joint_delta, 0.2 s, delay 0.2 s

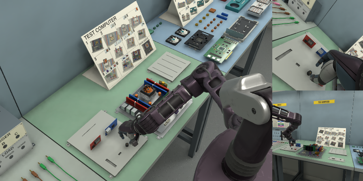R joints 70 49 -111 108 20 -55 93, 479 -168 47, 0 0 -100, 100 -1 0, 16, tips 12 19 105, 13 59 105, 5 36 63, -8 34 56, -18 33 51. Torso joints 796. Base. Camera 43 357 1043, 41 -56 -72, -80 -60 0

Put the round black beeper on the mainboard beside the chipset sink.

R481491502480483510508501t500500500i500500500m500500499r500500500l500500500 B500500500
